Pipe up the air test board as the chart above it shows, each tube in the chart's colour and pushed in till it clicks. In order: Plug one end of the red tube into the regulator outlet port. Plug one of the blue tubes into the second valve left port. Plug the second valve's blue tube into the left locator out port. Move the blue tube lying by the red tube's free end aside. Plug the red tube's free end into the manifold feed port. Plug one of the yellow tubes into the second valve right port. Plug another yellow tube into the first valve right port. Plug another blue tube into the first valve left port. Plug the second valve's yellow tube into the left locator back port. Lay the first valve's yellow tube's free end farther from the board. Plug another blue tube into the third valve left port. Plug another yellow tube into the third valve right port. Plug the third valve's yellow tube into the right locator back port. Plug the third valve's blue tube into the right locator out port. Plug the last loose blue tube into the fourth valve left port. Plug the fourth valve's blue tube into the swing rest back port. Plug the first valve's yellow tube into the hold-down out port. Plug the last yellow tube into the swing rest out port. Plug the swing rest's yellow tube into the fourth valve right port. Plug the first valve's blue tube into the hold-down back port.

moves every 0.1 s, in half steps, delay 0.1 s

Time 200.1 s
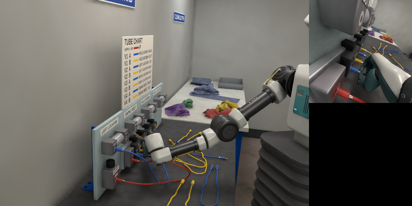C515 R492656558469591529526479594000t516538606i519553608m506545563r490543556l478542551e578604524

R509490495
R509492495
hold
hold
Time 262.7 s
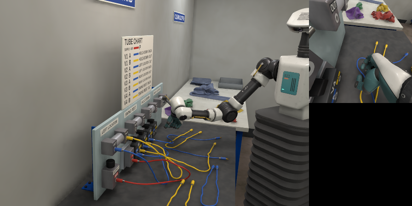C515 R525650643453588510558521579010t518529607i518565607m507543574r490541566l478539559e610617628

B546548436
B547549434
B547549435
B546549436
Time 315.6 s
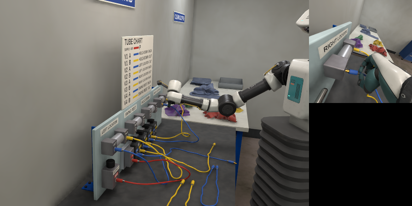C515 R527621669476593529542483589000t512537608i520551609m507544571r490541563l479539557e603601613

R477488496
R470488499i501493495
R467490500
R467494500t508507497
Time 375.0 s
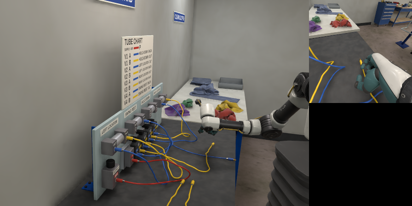C515 R583647617475587542589504545010t518529607i518565608m506544574r490541566l478539559e650609567

R578550531495524487500
R548550515495516491500
R521538503497508497500
R508520497
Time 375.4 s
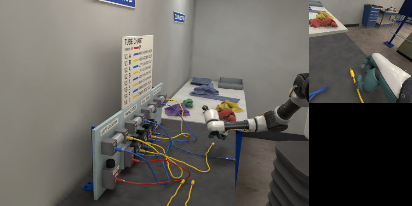C515 R595657622485590541594500534010t518529607i518565608m506544574r490541566l478539559e654608568

R502506496
hold
hold
hold
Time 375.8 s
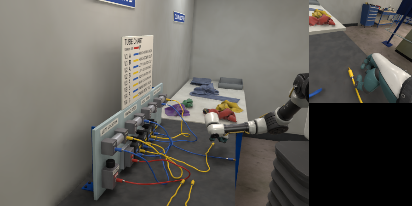C515 R595658622485590542594500533010t518529607i518565608m506544574r490541566l478539559e654609567

hold
hold
R496498498
hold
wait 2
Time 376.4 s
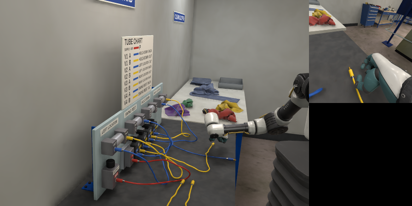C515 R595659622485590542594500533010t518529607i518565608m506544574r490541566l478539559e653609567

R490510507500508500500
R481526513500516500500
R476540515500518500500
R477544512500516500500
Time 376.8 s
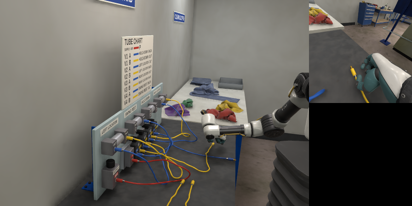C515 R592665624490590542597500524010t518529607i518565608m506544574r490541566l478539559e644613562

R486536507500510500500
R494524499
R501510498
hold
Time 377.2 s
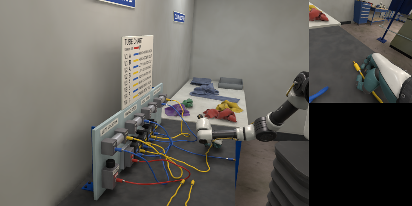C515 R590670625491590542598500521010t518529607i518565608m506544574r490541566l478539559e637615558

hold
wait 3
R503496499
hold
hold
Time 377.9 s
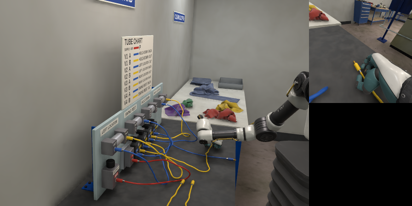C515 R590670625491590543598500521010t518529607i518565608m506544574r490541566l478539559e638615558

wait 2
R503496499t500504500i501495500
hold
Ri501495500
Rt500502500i500495500
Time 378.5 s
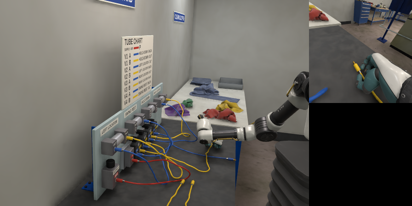C515 R591670625491590543598500521005t518532607i518561608m506544574r490541566l478539559e638615559

Rt500502500i500495500
Rt500503499i500500499
Rt500503499
Rt500503500
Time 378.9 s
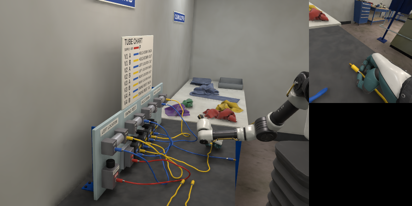C515 R591670625491590543598500521001t518535606i519559608m506544574r490541566l478539559e638615559

Rt500503500
Rt500503500
hold
Rt500503499
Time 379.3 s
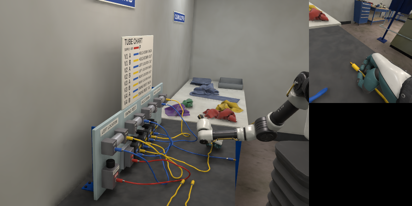C515 R591670625491590543598500521000t518538607i518560608m506544574r490541566l478539559e638615559

Rt500503499
Rt500503500
hold
Rt500503500
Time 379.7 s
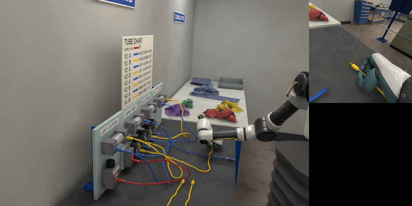C515 R591670625491590543598500521000t518540607i518560608m506544574r490541566l478539559e638615559

Rt500504499
hold
Rt500504499
hold
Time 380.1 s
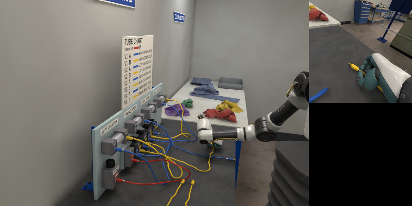C515 R591670625491590543598500521000t518542607i518561608m506544574r490541566l478539559e638615559

Rt500504499
Rt500505499i500499500
Rt500504497i500495498r500500499
Rt502513490i502486492m500500497r500500497l501500498
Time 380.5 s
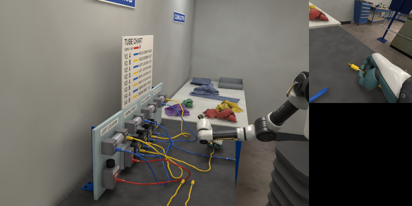C515 R591670625491590543598500521000t517544607i518561608m506544574r490541566l478539559e638615559

Rt504521482i505478485
Rt505524480i505477483m500500497r500500497l501501497
R501494498i505477484m500500497r500500497
R501488498m500500497r500500497l500500498
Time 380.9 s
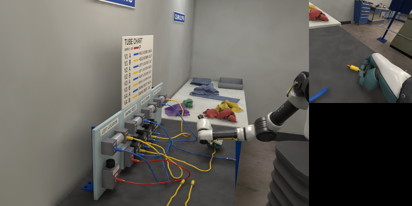C515 R591670625491590543598500521000t517544606i518560608m507544571r490541563l479540556e638615559

R501478498m500500497r500500497l500500498
R501464498m500500497r500500497l500500498
R501454498
R501458498m500500497r500501497l500501498
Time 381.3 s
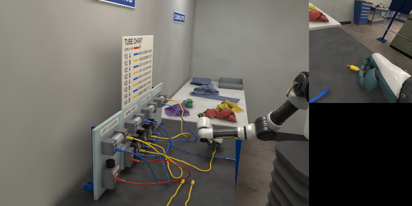C515 R591665625491590543598500521000t517544606i518560608m507544567r490541559l479540554e640613561

R501472498
hold
Rm500501498r499501499l500501498
hold
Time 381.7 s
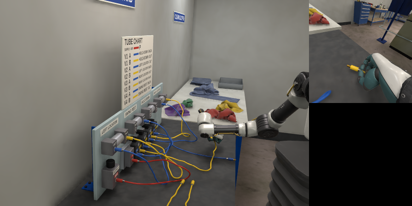C515 R591661625491590543598500521000t517544606i518560608m507544564r490542557l478542551e641612563

hold
R483480490500494500500
R462462483500484500500
R442442474500476500500
R433434469502470501500
